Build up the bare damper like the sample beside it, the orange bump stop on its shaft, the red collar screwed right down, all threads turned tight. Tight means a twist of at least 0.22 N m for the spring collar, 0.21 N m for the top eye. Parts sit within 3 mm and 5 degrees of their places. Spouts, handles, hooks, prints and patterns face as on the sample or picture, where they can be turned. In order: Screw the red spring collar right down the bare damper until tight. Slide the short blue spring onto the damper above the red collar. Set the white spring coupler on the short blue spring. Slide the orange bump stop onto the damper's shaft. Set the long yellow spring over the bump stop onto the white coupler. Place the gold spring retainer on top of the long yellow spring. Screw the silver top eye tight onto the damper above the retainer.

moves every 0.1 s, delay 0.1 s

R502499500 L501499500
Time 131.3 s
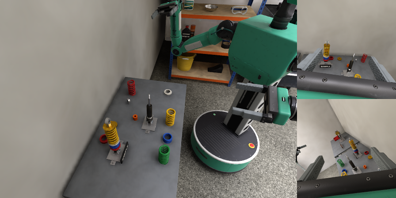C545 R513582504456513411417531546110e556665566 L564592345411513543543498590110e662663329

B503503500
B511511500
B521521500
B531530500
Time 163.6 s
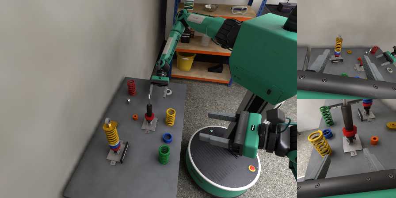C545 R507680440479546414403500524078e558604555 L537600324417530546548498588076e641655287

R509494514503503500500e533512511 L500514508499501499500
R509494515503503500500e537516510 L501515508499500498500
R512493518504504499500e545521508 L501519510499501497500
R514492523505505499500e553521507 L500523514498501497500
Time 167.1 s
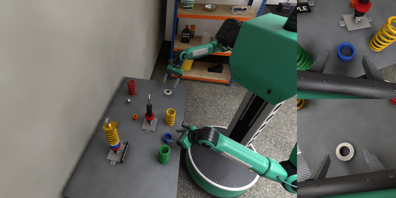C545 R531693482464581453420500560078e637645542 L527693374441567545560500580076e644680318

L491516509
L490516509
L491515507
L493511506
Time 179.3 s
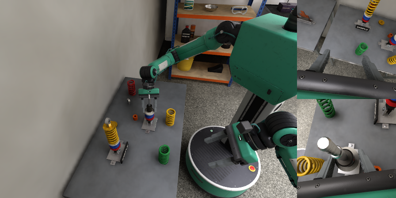C545 R495677405503581441400500495054e541654515 L545630318430571506509500600076e642659290

R501504500501500500518
hold
hold
hold
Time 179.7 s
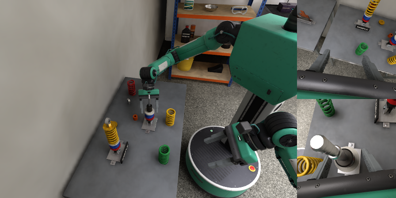C545 R495679405503581441400500495072e541654515 L545630318430571506509500600076e642659290

R502497501
R502494505
R501490509
R500484516
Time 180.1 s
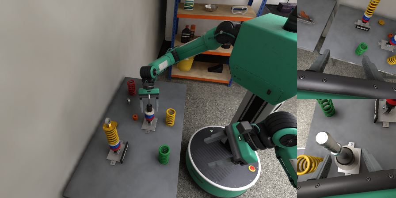C545 R496677406503581441400500495072e541654516 L545630318430571506509500600076e642659290

R500480522500501500484
R498484527501502500500
R496494529502504500500
R493506531502506500500
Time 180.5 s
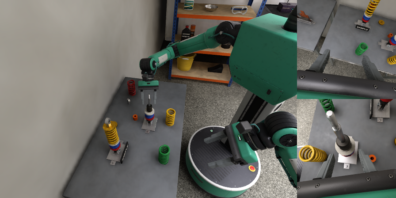C545 R494671416501582442400500498056e542647524 L545630318430571506509500600076e642659290

R490515532503508500500e514492519 L501500500
R487519526504509500500
R484521516504509500500
R478523502504510499500
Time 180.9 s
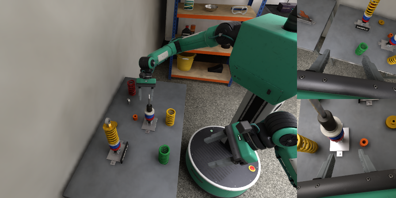C545 R489678429495584446400500510056e547643532 L545630318430571506509500600076e642659290

R474525491504511499500
R474523484504511500500
R477518482504509500500
R485511485503506500500
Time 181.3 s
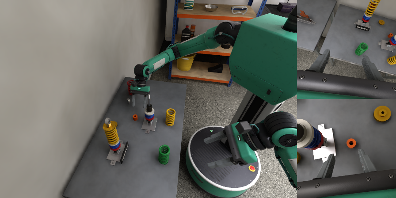C545 R478688424488587453403500525056e544650524 L545630318430571506509500600076e642659290

R491506490502504500500
R497502496
hold
R501499500
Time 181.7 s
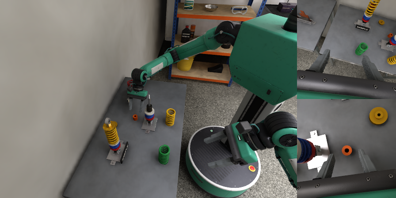C545 R474691421486589456405500530056e541653517 L545630318430571506509500600076e642659290

hold
R501500500
R501503498
R500507497
R499514494
R498519492
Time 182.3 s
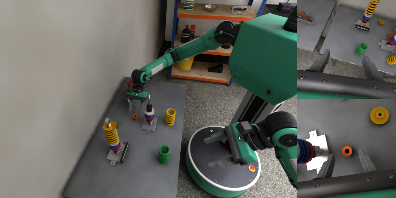C545 R474693420486588456404500530056e541654516 L545630318430571506509500600076e642659290

R498519492
R499517493
R499513494
R500509495
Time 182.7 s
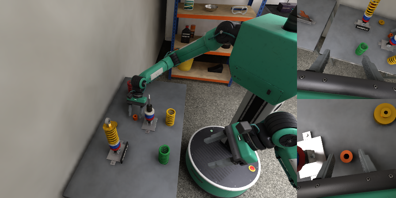C545 R473702417486589456404500530056e541657512 L545630318430571506509500600076e642659290

R500504498e502506494
hold
hold
R501499500500500500460
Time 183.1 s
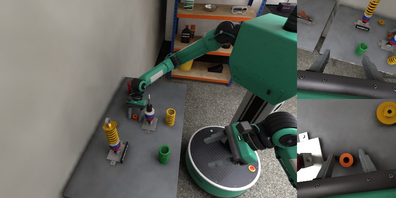C545 R472705416486589456404500530056e542659510 L545630318430571506509500600076e642659290

R501499500500500500460
R501499500500500500460
R501499500500500500490
R501497500500500500490
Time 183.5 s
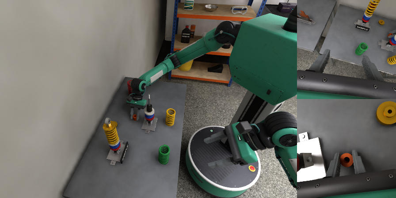C545 R472705416486589456404500530027e542659510 L545630318430571506509500600076e642659290

R501492500500500501490
R501484500
R503473500500499500500
R505462500500497500500
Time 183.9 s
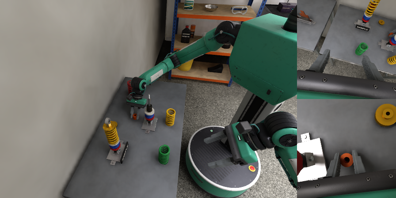C545 R472702416486588456404499530027e541658510 L545630318430571506509500600076e642659290

R508452500500495500500
R511448499500493500500
R512445499500492500500
R513444499500491499500e486484499
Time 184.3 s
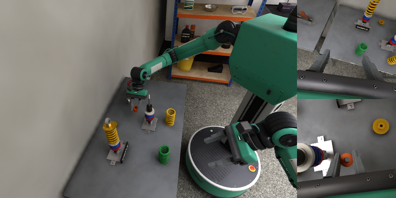C545 R475682415489588455403499523027e537652513 L545630318430571506509500600076e642659290

R513445499500491499500e486486496
R514445499500491500500
R516446499500492500500
R520449498500492500500
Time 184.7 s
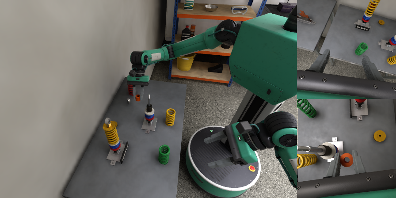C545 R480658415495588453401500510027e531644513 L545630318430571506509500600076e642659290

R525460498500492500500
R528472498500492500500
R524485498500494500500
R518494498
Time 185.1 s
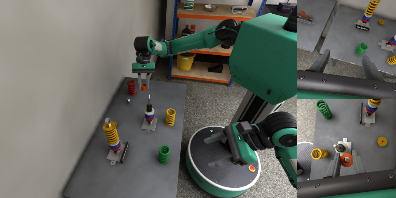C545 R490641414500588453400499498027e526638512 L545630318430571506509500600076e642659290

R510499499500499499500
Re500504496
hold
hold
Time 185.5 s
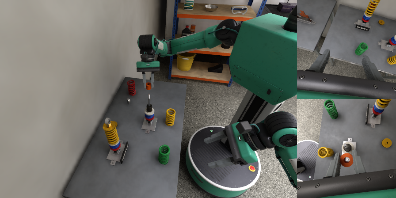C545 R495639414502588453400500495027e526638512 L545630318430571506509500600076e642659290

R502499495
R502499490
R502499484
R503500479
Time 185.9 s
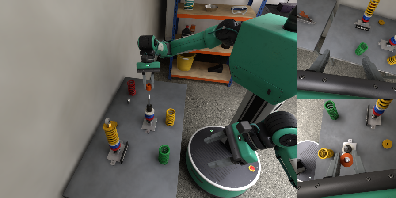C545 R495640412502588453400500495027e526639510 L545630318430571506509500600076e642659290

R502502483
R502506491
R501511497
R501515500
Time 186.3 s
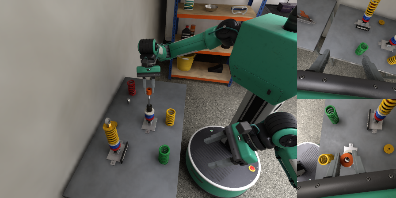C545 R496641405502588453400500495027e524641504 L545630318430571506509500600076e642659290

R501514500
R501511500
R501505500
R502501501
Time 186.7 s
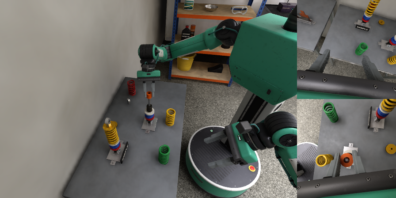C545 R496647405502588453400500495027e526643506 L545630318430571506509500600076e642659290

hold
hold
R500500499
R500502499
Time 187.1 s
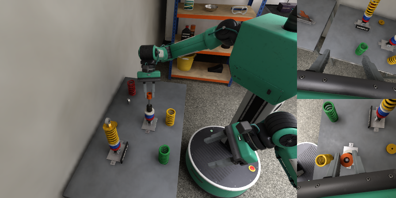C545 R496648405502588453400500495027e526643506 L545630318430571506509500600076e642659290

R501502499
R503501499
R503501500
hold
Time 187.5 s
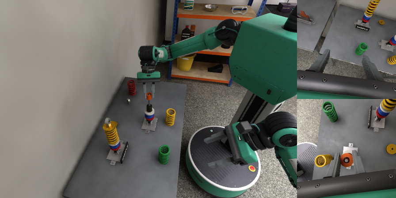C545 R496649404502588453400500496027e526644506 L545630318430571506509500600076e642659290

R502502501
R501502502
hold
R500503501500500500500
